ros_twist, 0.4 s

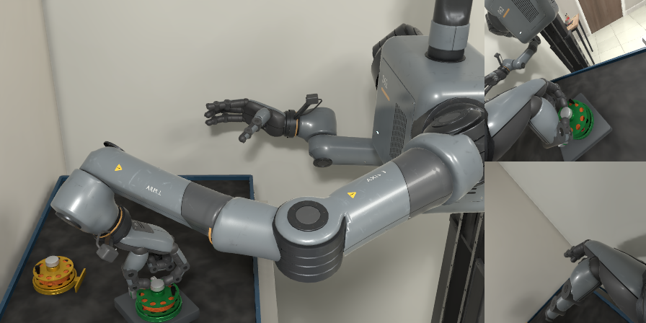R 422 -246 166, 81 58 -6, 58 -79 21, 96, tips 17 -13 122, 29 106 123, 6 107 125, -18 107 121. L 562 178 66, 1 -1 -100, 89 46 0, 9, tips 16 -29 107, 26 -65 109, 6 -44 69, -13 -41 61. Base. Camera 471 1053 783, -6 -87 -48, -100 6 0

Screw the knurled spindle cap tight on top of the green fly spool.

right_twist: {linear: {x: 0.000, y: 0.000, z: 0.000}, angular: {x: 0.00, y: 0.00, z: 0.00}}
right_gripper: {position: 0.096}
right_thumb: {thumb_x: 0.000, thumb_y: 0.000, thumb_z: 0.000}
right_index: {index_x: 0.000, index_y: 0.000, index_z: 0.000}
right_middle: {middle_x: 0.000, middle_y: 0.000, middle_z: 0.000}
right_ring: {ring_x: 0.000, ring_y: 0.000, ring_z: 0.000}
left_twist: {linear: {x: 0.000, y: 0.000, z: 0.000}, angular: {x: 0.00, y: 0.00, z: 0.00}}
left_gripper: {position: 0.013}
left_thumb: {thumb_x: 0.000, thumb_y: 0.002, thumb_z: 0.000}
left_index: {index_x: 0.000, index_y: -0.006, index_z: 0.000}
left_middle: {middle_x: 0.000, middle_y: 0.000, middle_z: 0.000}
left_ring: {ring_x: 0.000, ring_y: 0.000, ring_z: 0.002}
cmd_vel: {linear: {x: 0.000, y: 0.000}, angular: {z: 0.000}}
